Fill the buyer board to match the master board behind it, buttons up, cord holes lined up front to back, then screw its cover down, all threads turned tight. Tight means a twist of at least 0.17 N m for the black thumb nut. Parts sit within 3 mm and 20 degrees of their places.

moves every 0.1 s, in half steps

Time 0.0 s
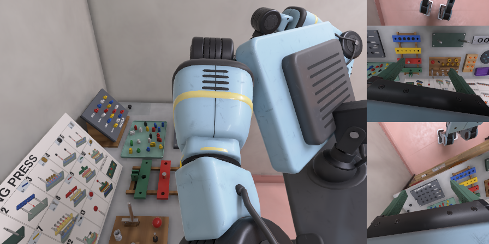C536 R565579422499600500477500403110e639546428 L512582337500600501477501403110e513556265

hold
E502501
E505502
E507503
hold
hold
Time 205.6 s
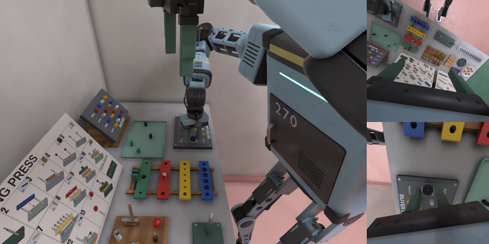C536 R513647420499600500405499469031e526552485 L498530337499600500525501403110e538510281

R502500499500500500500
R500500500500486500500
R500500500500442500500e481472486
R500500500500402500500
R500498500500388500500
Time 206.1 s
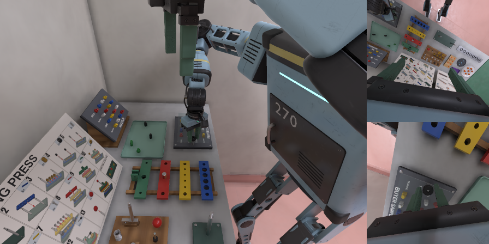C536 R513647420499600500425499433031e523548483 L498530337499600500525501403110e538510281

R501500502500388500500
R501500502500386500500
R500500500500386500500e484476483
R500500500500386500500
R500500500502386499500
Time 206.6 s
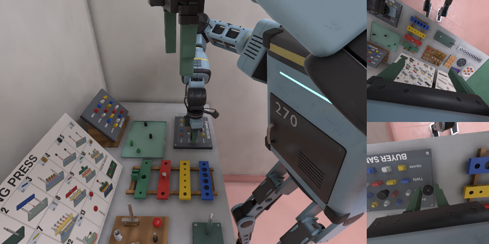C536 R514647420499600500524500403031e519541478 L498530337499600500525501403110e538510281

R500500500502386499500
R498500501499386498500
R500500500499386498500
R500500500500386500500
R501498502500386500500
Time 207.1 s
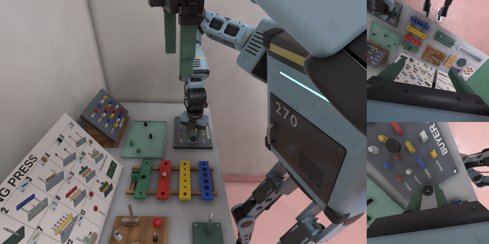C536 R513647420499600500597501476031e512530466 L498530337499600500525500403110e538510281

R501498502500386500500
R500500500500392500500
R500500500500396500500e480474445
R498500501500396500500e490486470
R501500502500396500500e497498488
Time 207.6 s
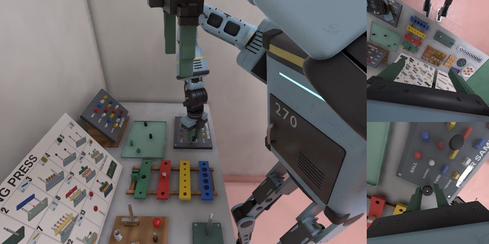C536 R514647420499600500577501564031e507522452 L498530337499600500525501403110e538511281

R500498500500396500500e501498502
R500500500500398500500e502502504
R502502499502396499500e498502501
R497498499500396500500e498498496
R500502500499398498500e498502501
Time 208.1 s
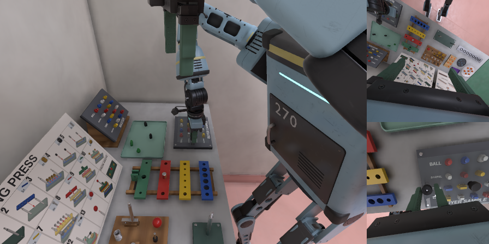C536 R514647420499600500488500599031e506522451 L498530337499600500525501403110e538511281

R500500500500396500500e504500505
R500498500500408500500e504502509
R500500500500450500500
R500502500500484500500
hold
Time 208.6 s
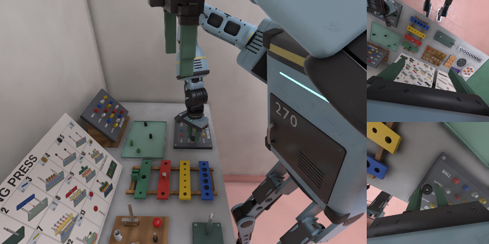C536 R514647420499600500425499566031e507522452 L498530337499600500525501403110e538510281

hold
R500500500500502500469
hold
hold
R499500503500500500500
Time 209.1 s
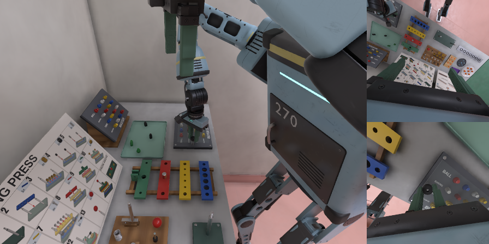C536 R514647420499600500426499567023e507522452 L498530337499600500525501403110e538510281

R499500503500514500500
R498500501500558500500
R498500501500596500500e527534571
R498500501500612500500
R498500501501616502500
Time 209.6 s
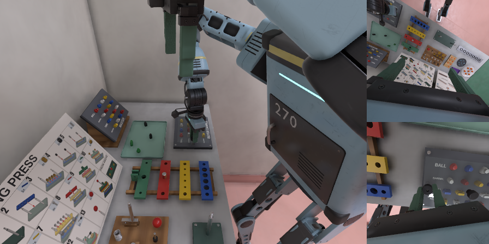C536 R514647420500600500477500597023e511529464 L498530337499600500525501403110e538511281

R498500501501618502500
R499500503501616502500
R497500503500616500500
R497500503500614500500
R499500503503616501500e524534531
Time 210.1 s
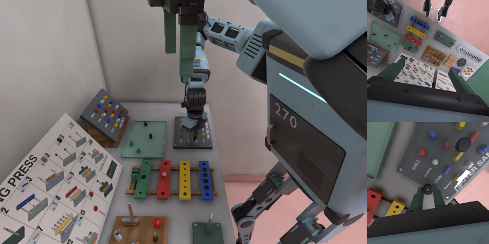C536 R514647420500600499576501565023e518540477 L498530336499600500525501403110e538511281

R500500504503616501500
R500500504502616499500
R500500504502616499500
R502500504502614499500e518526518
R502500504502614499500
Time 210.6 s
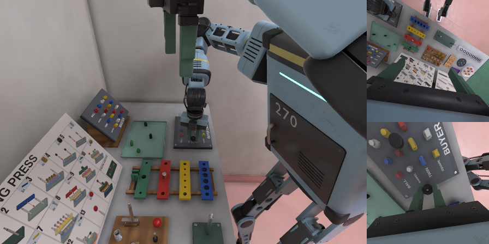C536 R513647420499600500593501463023e523547482 L498530336499600500525501403110e538510281

R502500504502616499500
R503500503502614499500
R503500503502610499500
R503500503502608499500
R505500502502610499500
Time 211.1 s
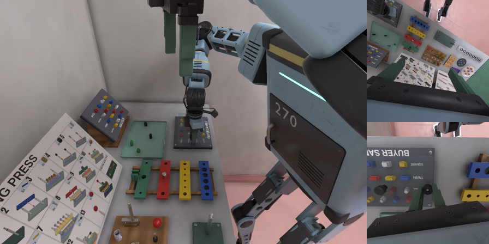C536 R513647420499600500513500401023e525551484 L498530337499600500525501403110e538510281

R504500500502612499500e500504500
R504500500501612497500e494494496
R504500500499608498500
R504500498500608500500
R504500498500608500500
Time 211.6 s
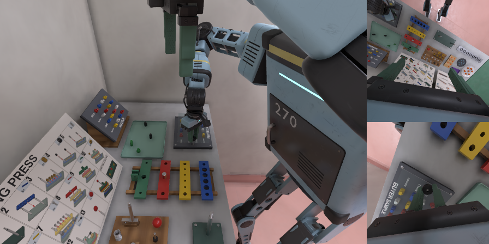C536 R513647421499600500421499439023e526551485 L498530337499600500525501403110e538511281

R504500498500576500500
R503500497500530500500
hold
hold
R503500497499498498510
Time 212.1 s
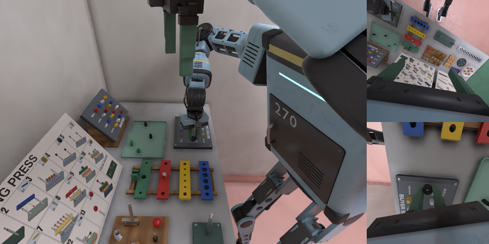C536 R513647421499600500405499469023e526552485 L498530337499600500525501403110e538511281

R503500497499498498508
hold
hold
R498500501500496500500
R498500501500462500500e487482490
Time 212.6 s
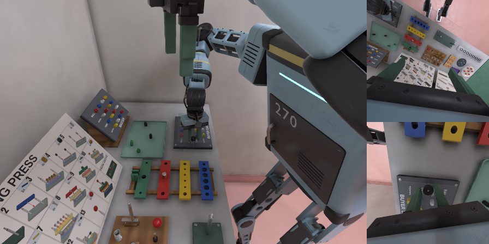C536 R514647420500600500405500468031e526552485 L498530337499600500525501403110e538511281

R500500500498416501500
R500500500498392501500
R500500500500386500500
R500500500500384500500
R500500500500386500500
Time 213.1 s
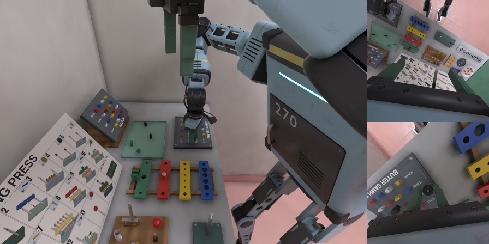C536 R514647420499600500472500404031e522545481 L498530337499600500525501403110e538511281

R501500502500386500500
R501500502500386500500
R500500500500386500500
R500500500500384500500
R500500500500386500500
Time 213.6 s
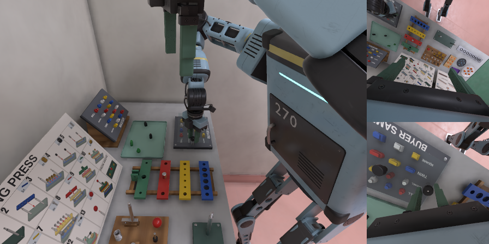C536 R514647420499600500573500431031e516537474 L498530337499600500525501403110e538511281

R500500500500386500500
R500498500502386499500
R498498501502388499500
R498500501500390500500
R501500502500394500500
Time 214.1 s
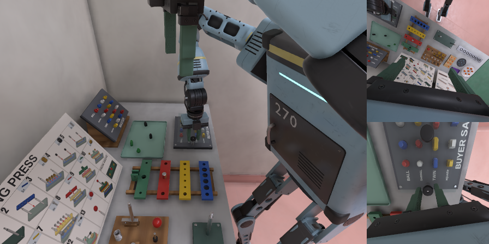C536 R513647420499600500598501522031e509526458 L498530337499600500525501403110e538510281

R501500502500396500500e484474455
R500500500499398498500e494490479
R500500500499398498500e498494494
R500500500500396500500e501500502
R500500500500396500500e499500498
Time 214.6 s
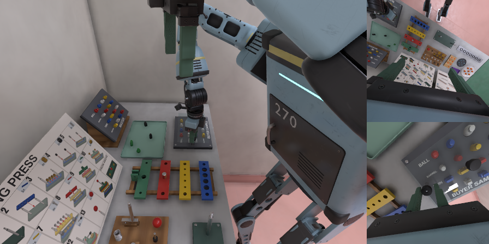C536 R514647421500600500526500597031e507522452 L498530337499600500525500403110e538511281

R500500500500396500500e500500500
R500502500500396500500e498500501
R499500498500396500500e502500504
R500500500500400500500e500500500
R498498501500432500500e499496498
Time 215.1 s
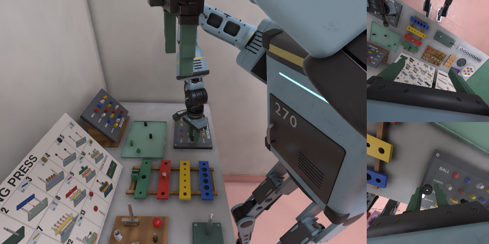C536 R513647420499600500434499575031e507522452 L498529337499600500525501403110e538510281

R503502501499472498500
hold
hold
R501502502500502500469
hold
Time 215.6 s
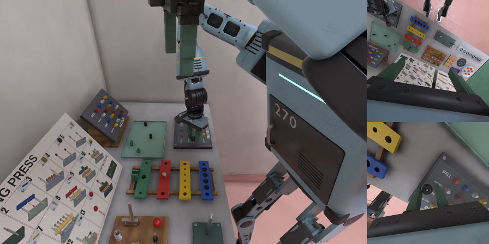C536 R514647420500600499425500566026e506522452 L498530337499600500525501403110e538511281

R500500500
hold
R498500501503504501500
R498500501503540501500
R498500501500586500500
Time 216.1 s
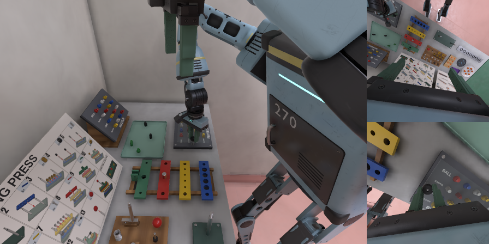C536 R514647420500600500434500575023e507523454 L498530337499600500525501403110e538511281

R498500501501610502500
R498500501501618502500e535550576
R498500501501618502500
R496500502501616502500
R497500503500618500500
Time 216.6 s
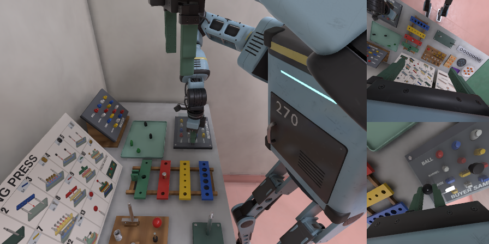C536 R514647420500600500536500593023e515535471 L498530337499600500525501403110e538510281

R497500503500618500500
R497500503503618501500e524538533
R500500504503618501500
R500500504502618499500
R500500504502618499500
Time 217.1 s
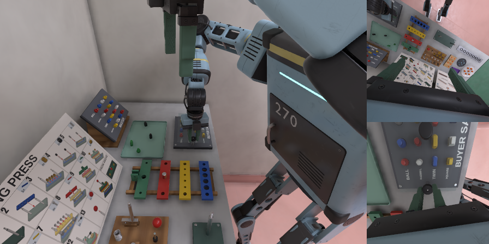C536 R513647420499600499600501509023e521544480 L498530336499600500525501403110e538510281

R500500504502618499500
R502500504502618499500e515522516
R502502504502618499500
R503502503502618499500
R503502503502618499500e511516511
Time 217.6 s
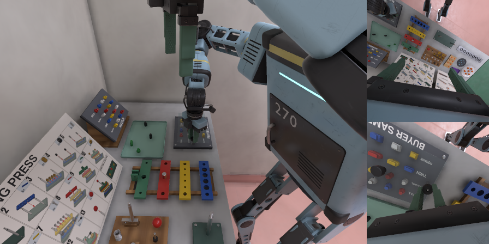C536 R513647420499600500561500421023e524549483 L498530337499600500525501403110e538510281

R505500502501618497500
R505500502501616497500
R504500500502614499500
R504500500502614499500
R504500498499614498500
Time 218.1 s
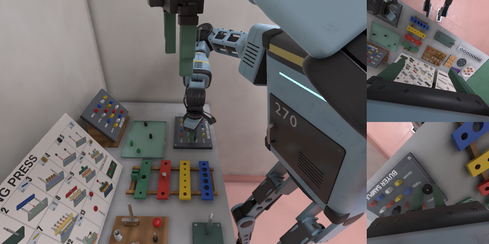C536 R513647421499600500448500414023e527552485 L498530337499600500525501403110e538510281

R504500498499584498500
R504500498500538500500
R504500498500512500500
hold
R504500498499504498510
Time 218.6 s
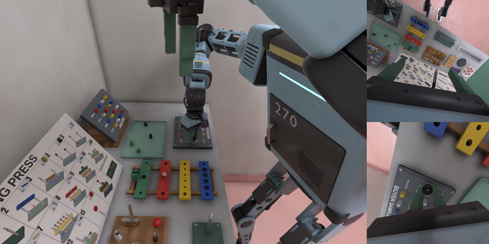C536 R513647421499600500421499439023e527553485 L498530337499600500525501403110e538510281

hold
hold
hold
hold
R498482501e500484500
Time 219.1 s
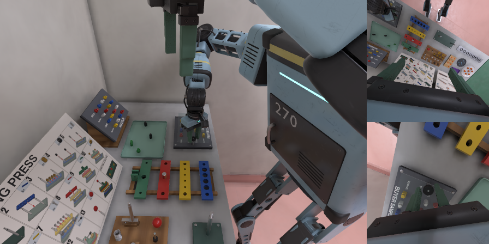C536 R514647421500600500420500440033e527553485 L498530337499600500525501403110e538510281

R498454501500500500537e506464504
R491438504500492500500e514458507
R479438511500482500500e520458511
R468436517500476500500
R461428520500474500500
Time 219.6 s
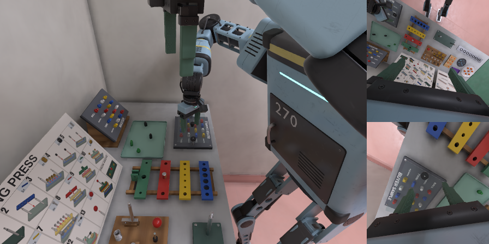C536 R508630423499600499429499429070e532543489 L498530337499600500525501403110e538510281

R463430519502474499500
R467440515502474499500
R479460511500482500500
R491484504500492500500
R498498501
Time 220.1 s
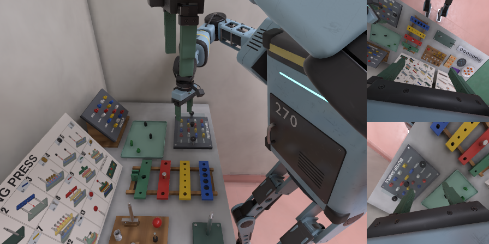C536 R502618426500600500442499419070e537541492 L498530337499600500525501403110e538510281

hold
hold
hold
hold
hold
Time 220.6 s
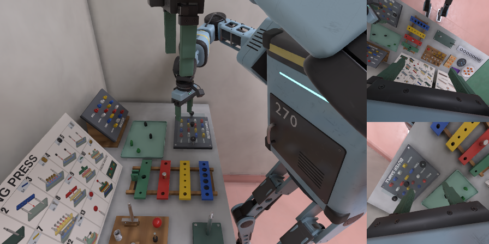C536 R502619426500600500441500419070e537541491 L498530337499600500525501403110e538510281

hold
hold
